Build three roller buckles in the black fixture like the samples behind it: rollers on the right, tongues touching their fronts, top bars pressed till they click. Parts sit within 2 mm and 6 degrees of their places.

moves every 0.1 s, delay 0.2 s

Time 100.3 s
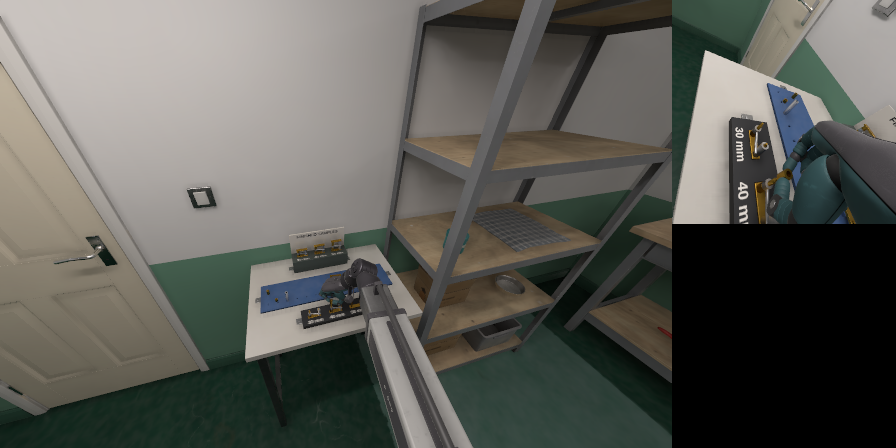C532 R495682386500600499409500542000t518536603i519559604m507533576r492529568l483531561e526630353

R501507501
R501509501
R501510500
R501509500t499501500i501496498
R501506500
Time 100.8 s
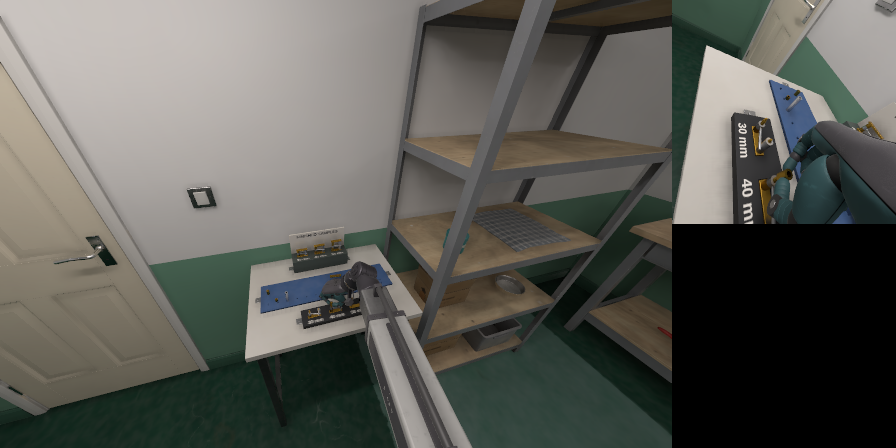C532 R495686386500600499409500542000t518536603i519559604m507533576r492529568l483531561e527634354

hold
hold
R501499501
hold
hold
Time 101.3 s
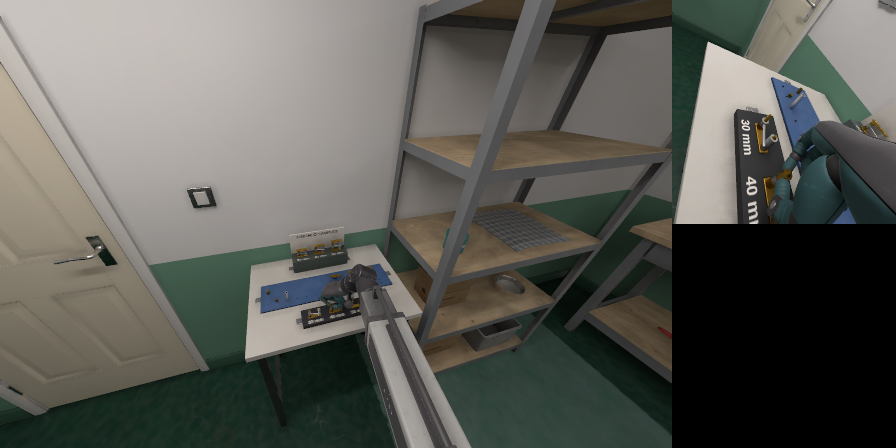C532 R495687386500600499409500542000t518536604i519559604m507533576r492529568l483531561e526635353

Rt500501499i500498499r500500499
Rt500500499i500501500r500500501l499500500
Rt500499500r499500500l499500500
Rr500500499l501500500
Rt500498500i500501500r500500499l501500500
Rt500498500
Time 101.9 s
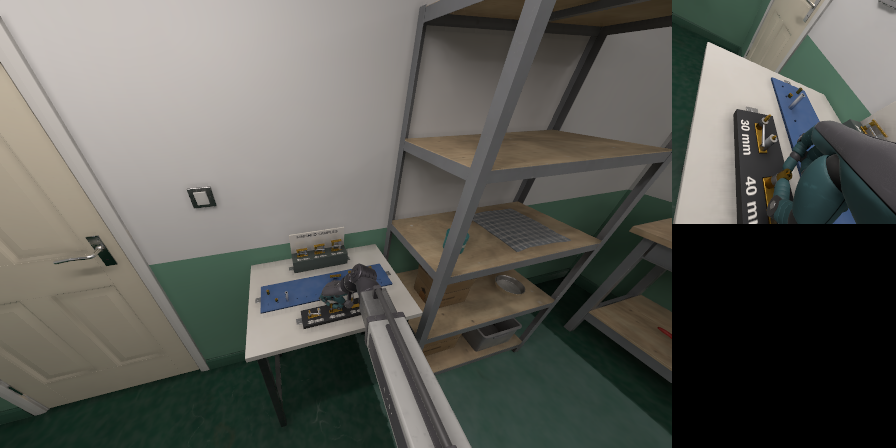C532 R495687386500600499409500542000t518535604i519560604m507533576r492529569l482531561e526635353

Rt500496500i499504500
Rt500497500m500501503r500500503l500500502
Rt500499500m500502507r500500504l500500505
Rm500502507r500500505l501500505
R501495501m499502507r500501503l501500505
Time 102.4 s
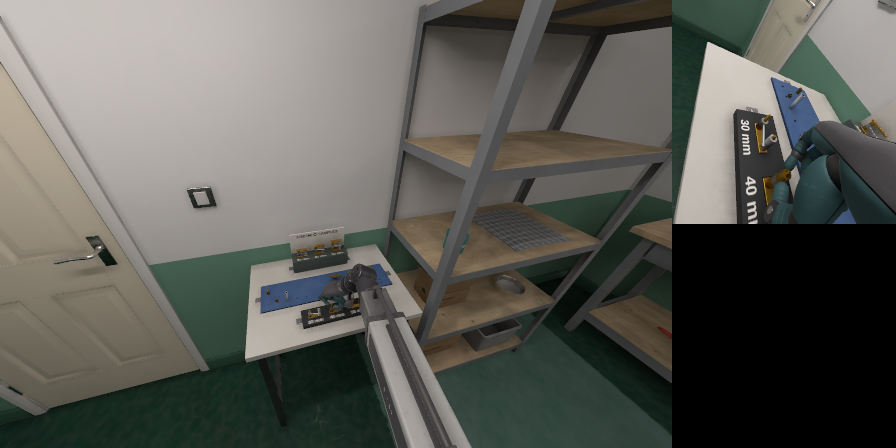C532 R495687386500600499409500542002t518531604i518564604m507533578r492529570l482530562e526635353

R501486501m499501503r499501503
R505480508500502500500m500501503r499501503
R511480519500506500500m500501502l500501502
R517488531500510500500r500501502
R521501538500513500500l500501502
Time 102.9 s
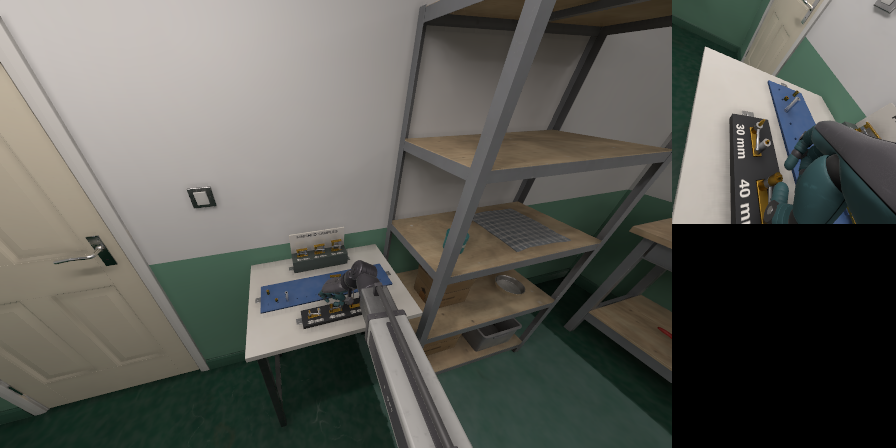C532 R496682387500600499410500543003t518532604i518564604m506535585r491530576l483530567e527631354

R524509542500514500500
R524512543501514500500l500501502
R524512543501514500500
R523512541501514500500
R521510536501513500500l500501501
